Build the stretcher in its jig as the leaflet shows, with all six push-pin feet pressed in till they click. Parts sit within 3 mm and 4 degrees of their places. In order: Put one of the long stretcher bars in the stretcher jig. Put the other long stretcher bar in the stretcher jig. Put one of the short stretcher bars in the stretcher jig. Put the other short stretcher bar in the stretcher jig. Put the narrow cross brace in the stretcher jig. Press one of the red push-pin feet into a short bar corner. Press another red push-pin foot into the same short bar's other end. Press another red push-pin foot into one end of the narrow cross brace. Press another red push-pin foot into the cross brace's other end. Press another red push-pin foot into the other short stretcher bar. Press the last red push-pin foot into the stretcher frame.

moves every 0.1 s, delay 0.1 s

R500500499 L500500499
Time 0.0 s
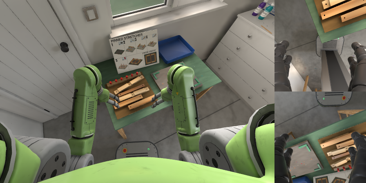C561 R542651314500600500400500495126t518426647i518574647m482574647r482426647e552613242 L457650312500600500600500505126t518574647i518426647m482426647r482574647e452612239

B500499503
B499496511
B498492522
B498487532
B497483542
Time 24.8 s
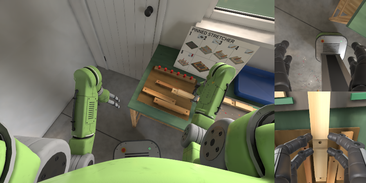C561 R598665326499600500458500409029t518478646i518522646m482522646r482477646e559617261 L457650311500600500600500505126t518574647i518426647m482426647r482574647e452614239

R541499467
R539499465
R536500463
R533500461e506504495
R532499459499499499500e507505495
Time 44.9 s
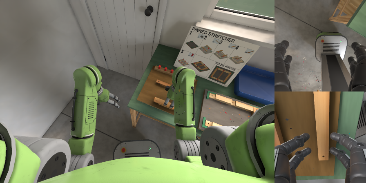C561 R553668324500600501459501409042t518471647i518529646m482529647r482471647e551626249 L457649312500600500600500505126t518574647i518426647m482426647r482574647e452613240

hold
hold
R500512500500499500500e500498498
R501523500
R501525500
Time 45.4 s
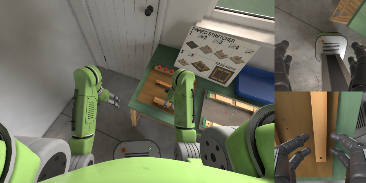C561 R553672324500600500460500408042t518471647i518529646m482529647r482471647e551627249 L457650312500600500600500505126t518574647i518426647m482426647r482574647e452613239

R500521500500500501500
R500512499
hold
hold
hold
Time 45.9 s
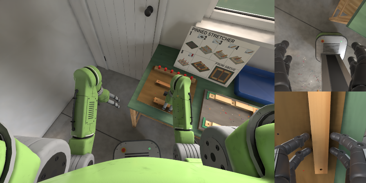C561 R553680324499600500460500408042t518471647i518529646m482529647r482471647e551629248 L457650311500600500600500505126t518574647i518426647m482426647r482574647e452613239

Rt500506500i500495500m500495500r500505500
R500500500
R500501500t500506500i500495500m500495500r500505500
Rt500504500i500495500m500495500r500505500
Rt500505498i500493498m500494498r500506498
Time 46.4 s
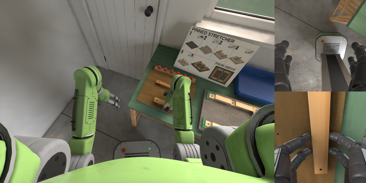C561 R553680324499600500460500408032t518477647i518525647m482525647r482476647e551629248 L457650312500600500600500505126t518574647i518426647m482426647r482574647e452613239

Rt500515494i500480493m500480493r500520493
Rt500523490i500469486m500469486r500531486
Rt500521491i500470487m500471487r500529487
Rt500520492i500471488m500471488r500527488
R500499499m500472488r500527489
R500498499
hold
R500493499
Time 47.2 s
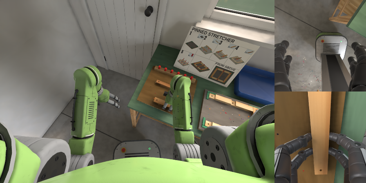C561 R553680324499600500460500408029t518478646i518523646m482523646r482478646e551629248 L457650312500600500600500505126t518574647i518426647m482426647r482574647e452613239

R500481499
R501471503500502500500
R505465510500506499500
R509471516500511500500
R513485521500516500500
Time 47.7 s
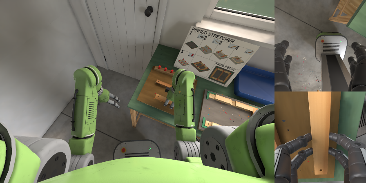C561 R554667327500600501454500411029t518478646i518523646m482523646r482478646e551624254 L457650312500600500600500505126t518574647i518426647m482426647r482574647e452613239

R518495519499518500500
R523499511500519500500
R527499504501519500500
R528499499500519499500
R529499495500519499500
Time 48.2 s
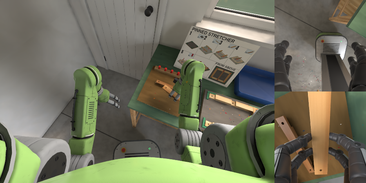C561 R566665334499600500426500432029t518478646i518523646m482523646r482478646e553624261 L457650311500600500600500505126t518574647i518426647m482426647r482574647e452613239

R530499493500518500500
R531499493500518500500
R532499492500519499500
R532499491500519499500
R532499491500518499500
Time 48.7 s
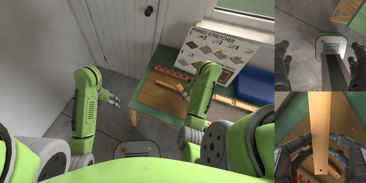C561 R583665330499600500407499463029t518478646i518523646m482523646r482478646e557625262 L457650311500600500600500505126t518574647i518426647m482426647r482574647e452613239

R532499491500518499500
R532499491500519499500
R531499491500519499500
R531500491500519500500
R532499491500519500500
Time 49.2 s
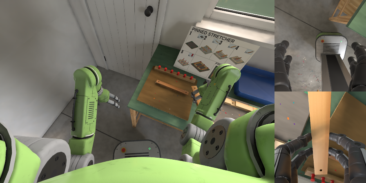C561 R601665326500600500400500498029t518478646i518523646m482523646r482478646e562625265 L457650311500600500600500505126t518574647i518426647m482426647r482574647e452613239

R532499491500518499500
R531501491500518499500
R529503491500518499500
R524508493500515499500
R517516495500510499500
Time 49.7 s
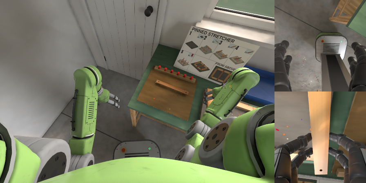C561 R618666322500600500405500532029t518478646i518523646m482523646r482478646e569627268 L457650311500600500600500505126t518574647i518426647m482426647r482574647e452613239

R510515497500505499500
R503506498500502500500
hold
R498499499500500499500
R499499499
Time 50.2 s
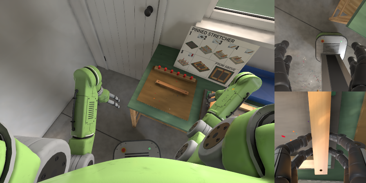C561 R622671321500600500408500539029t518478646i518523646m482523646r482478646e570629268 L457650311500600500600500505126t518574647i518426647m482426647r482574647e452613239

hold
R500503499
R500510499500499501500
R500513499
R500511499
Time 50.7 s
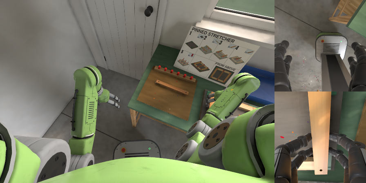C561 R622674321499600500408499539029t518478646i518523646m482523646r482478646e570630268 L457650311500600500600500505126t518574647i518426647m482426647r482574647e452613239

R500507499
hold
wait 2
Rt500515495i500478492m500478493r500520493
R499501499t500505499i500492498m500492498r500507498
R499500499t500499500i500501500m500501500r500499500
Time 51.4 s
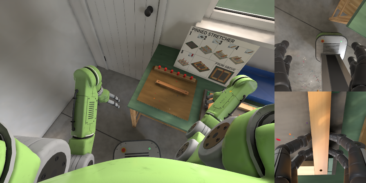C561 R622676321500600500408500539031t518477646i518524646m482524646r482477646e570631268 L457650312500600500600500505126t518574647i518426647m482426647r482574647e452613239

Rt500499500i500501500m500501500r500499500
R499500499t500499500i500502500m500501500r500499500
R499497499t500498500i500502500m500502500r500499500
R499486499t500497500i500503500m500503500r500497500
R498476500501498500500i500502500
R491477504501492500500t500498500m500501500
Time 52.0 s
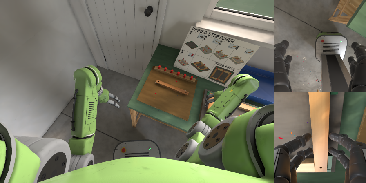C561 R622671321500600501407499537038t518473647i518528646m482527646r482473646e570629268 L457650311500600500600500505126t518574647i518426647m482426647r482574647e451613239

R484483509500487500500t500498500m500501500r500498500
R480490512499483500500i500501500
R478496513499481500500
R478499514500481500500
R478499514501481500500
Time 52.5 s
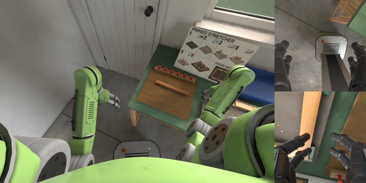C561 R612667328500600500400500507041t518471647i518529646m482528646r482472646e567626269 L457650311500600500600500505126t518574647i518426647m482426647r482574647e452613239

R479499513500481500500
R478499513500481500500
R478499514501482500500
R478500513501482501500
R478499513500481501500
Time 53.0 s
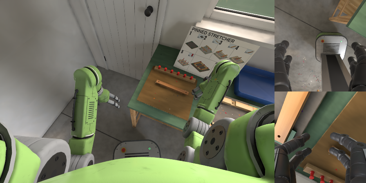C561 R600667336500600500404500471041t518471647i518529646m482528646r482472646e563625271 L457650311500600500600500505126t518574647i518426647m482426647r482574647e452613239

R478499513500481500500
R479499514501481500500
R479499513501481500500
R478499513500481500500
R478499514500481500500
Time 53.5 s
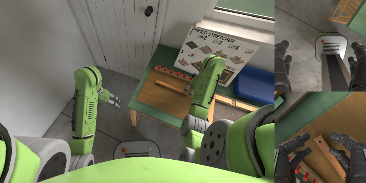C561 R588667344500600500421500438041t518471647i518529646m482528646r482472646e561624274 L457650311500600500600500505126t518574647i518426647m482426647r482574647e452613239

R478499514500482500500
R479499513501482500500
R479500513501482500500
R480501512500482500500
R484503509500486501500
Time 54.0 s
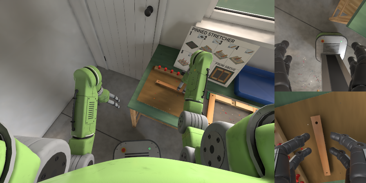C561 R576667351501600500448500415041t518471647i518529646m482528646r482472646e558622279 L457650311500600500600500505126t518574647i518426647m482426647r482574647e452613239

R488505507501490501500
R493504503501494500500
hold
Re501495500
hold
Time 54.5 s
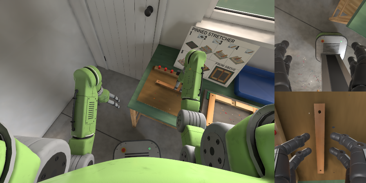C561 R573669353500600500456500410041t518471647i518529646m482528646r482472646e557622279 L457650311500600500600500505126t518574647i518426647m482426647r482574647e452613239

hold
R500504499t500503500i500498500m500498500r500502500
R500508499500501500500i500496500m500497500r500503500
R500509500t500512497i500483496m500483496r500517496
R500509500t500502500i500497500m500498500r500502500
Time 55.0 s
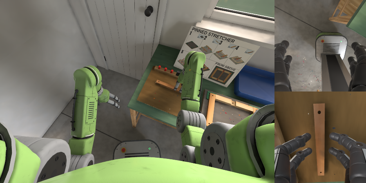C561 R573672353500600500456500410031t518477646i518523646m482523646r482477646e557623279 L457650311500600500600500505126t518574647i518426647m482426647r482574647e452613239

R500509499t500508498i500490497m500490497r500510497
R500509499t500496501i500506502m500506502r500494502
R500509499500501501500t500496501
R500509499
R500509499
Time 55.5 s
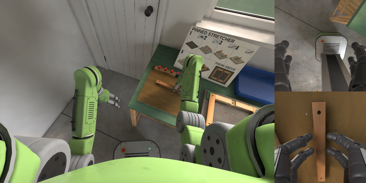C561 R573677354499600500455499411032t518476646i518523646m482523646r482476646e557626279 L457650311500600500600500505126t518574647i518426647m482426647r482574647e452613239

R500509499
hold
hold
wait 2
R500500499t500505500i500495500m500495500r500505500
hold
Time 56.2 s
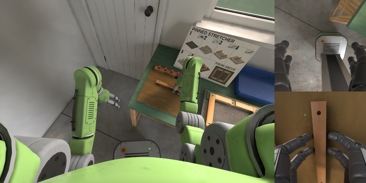C561 R573680353499600500455500411033t518476646i518524646m482524646r482476646e557627279 L457650311500600500600500505126t518574647i518426647m482426647r482574647e452613239

Rt500505500i500495500
Rt500505500i500495500m500495500r500505500
Rt500501500i500499500m500499500r500501500
Rt500511496i500484494m500484494r500516494
Rt500520490i500470485m500470485r500529485
Rt500524488i500466482m500466482r500533482
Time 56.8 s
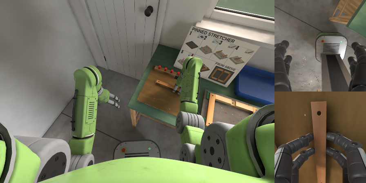C561 R573680353499600500455499411019t518482646i518518646m482518646r482482646e557627279 L457650311500600500600500505126t518574647i518426647m482426647r482574647e452613239

Rt500522490i500469484m500469484r500531484
Ri500468483m500468483
Rt500521490r500531484
hold
R499493499
R499481499
R504472496500502499500
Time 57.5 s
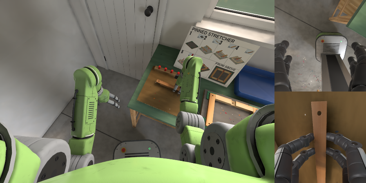C561 R573676353499600500455500411019t519483646i518518646m482518646r482483645e557625279 L457650311500600500600500505126t518574647i518426647m482426647r482574647e452613239

R511467490500506500500
R518472484500511500500
R525483478500515500500
R530492475499517500500
R531497474499518500500
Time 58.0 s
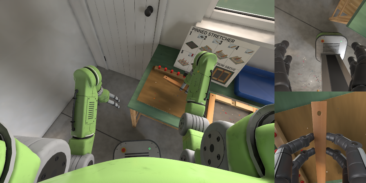C561 R586664343500600501434500425019t519483646i518518646m482518646r482483645e560622274 L457650311500600500600500505126t518574647i518426647m482426647r482574647e452613239

R530500474500519500500
R530501474499518500500
R530500474499518500500
R530499474500518500500
R530499473500518499500
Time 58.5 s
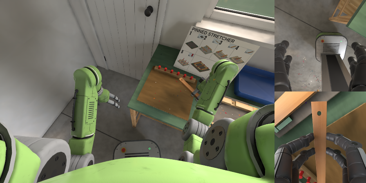C561 R601665330499600501414500450019t519483646i518517646m482518646r482483645e562623267 L457650311500600500600500505126t518574647i518426647m482426647r482574647e452613239

R530500473499518499500
R530500474499518500500
R530499474500518500500
R530499474500518499500
R530499474499518499500
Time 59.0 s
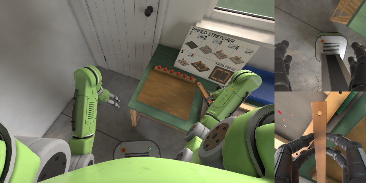C561 R618665316500600501402500482019t519483646i518517646m482518646r482483645e566624264 L457650311500600500600500505126t518574647i518426647m482426647r482574647e452613239

R530499474499518500500
R530499474500518500500
R530499474500518499500
R530499474500518499500
R529501475499518499500
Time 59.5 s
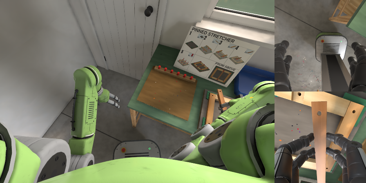C561 R635665302499600501402499517019t519483646i518517646m482518646r482483645e573624263 L457650312500600500600500505126t518574647i518426647m482426647r482574647e452613239

R528504476499517499500
R523509480500514499500
R515515486500509499500
R508514492500505499500
R502507496
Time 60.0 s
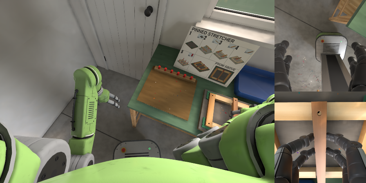C561 R646671293500600500408500539019t519483646i518517646m482518646r482483645e578627262 L457650312500600500600500505126t518574647i518426647m482426647r482574647e451613239

hold
hold
hold
hold
R500505500
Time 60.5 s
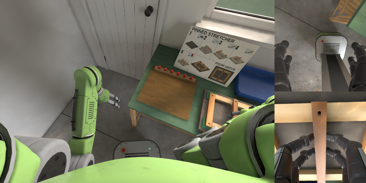C561 R646671293501600500408500539019t519483646i518517646m482518646r482483645e578627261 L457650312500600500600500505126t518574647i518426647m482426647r482574647e452613239

R500511500500500501500
R500512500
R500509499
R499505499
hold
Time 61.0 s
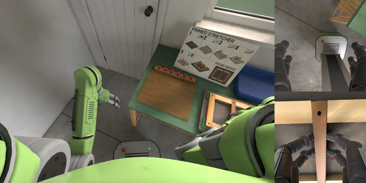C561 R647676293500600500408499539019t519483646i518517646m482518645r482483645e578629261 L457650312500600500600500505126t518574647i518426647m482426647r482574647e452613239

Rt500522489i500467482
hold
Rt500517492i500474488m500475488r500524489
R499500499t500506498i500491497m500491497r500509497
Rt500499500i500501500m500501500r500499500
R499500499t500499500i500501500r500499500
R499499499t500498500i500501500m500501500r500499500
Rt500498500i500502500m500502500r500499500
R499497499t500498500r500498500
R499487499
R498476501500499500500i500502500m500501500
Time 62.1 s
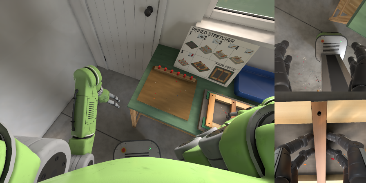C561 R646675293500600500408500539026t519479646i518521646m482521646r482479646e578628261 L457650312500600500600500505126t518574647i518426647m482426647r482574647e451613239

R495470509500495500500t500499500m500502500r500498500
R490471518500490500500t500498500i500502500
R486480526500485500500r500498501
R484491531500483500500t500499501m500501501
R483497532500482500500
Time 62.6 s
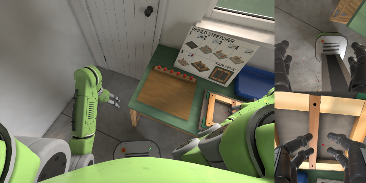C561 R642663303500600500402500522031t519477646i518523646m482523646r482477646e578622266 L457650312500600500600500505126t518574647i518426647m482426647r482574647e452613239

R483499532500481500500
R483499532500481500500
R483499532501482500500
R483499532501482501500
R482498532501482500500
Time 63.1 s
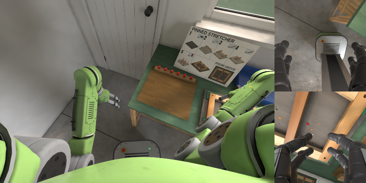C561 R633663321500600500401500487031t519476647i518523646m482524647r482476647e577621273 L457650311500600500600500505126t518574647i518426647m482426647r482574647e452613239

R483498531501482500500
R483499531501482500500
R483499532501482500500
R483499532500482500500
R483498532501482500500
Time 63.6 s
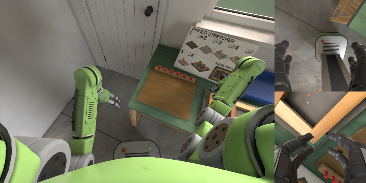C561 R623663339500600500411500454031t519476647i518523646m482524647r482476647e577618282 L457650311500600500600500505126t518574647i518426647m482426647r482574647e452613239

R483498532501482500500
R482499531501482500500
R482499532501481500500
R483499532501481499500
R483498531501482499500
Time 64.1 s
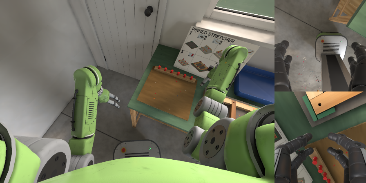C561 R614663357500600499433499425031t519476647i518524646m482524647r482476647e576614293 L457650311500600500600500505126t518574647i518426647m482426647r482574647e452613239

R484500530501483500500
R485504528501484500500
R488509522501488500500e498492514 Le500501501
R491513514501492500500
R496509506501496500500
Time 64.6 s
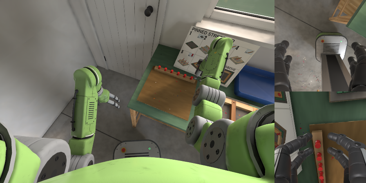C561 R606666372500600499457499410031t519476647i518524646m482524647r482476647e575609303 L457650311500600500600500505126t518574647i518426647m482426647r482574647e452614239

hold
hold
R499499498501500500500
R499499499
R500501499t500502500i500498501m500498500r500502500
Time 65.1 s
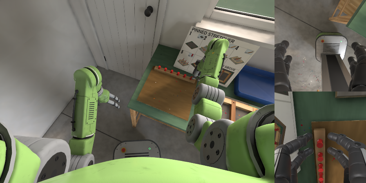C561 R606668373500600500459500409031t519476647i518524646m482524647r482476647e575610303 L457650311500600500600500505126t518574647i518426647m482426647r482574647e452614239

R500507499t500504499i500496500m500494499r500505499
R500514499t500502500i500499500m500498500r500502500
R500517500i500499500
R500516500t500499500
R500509499m500501500
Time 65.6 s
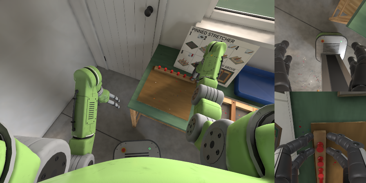C561 R606674374500600500459500409026t519479647i518521647m482521647r482479647e575612303 L457650311500600500600500505126t518574647i518426647m482426647r482574647e452614239

hold
hold
R499499499
Rm500492500r500508500
Rm500490499r500510499
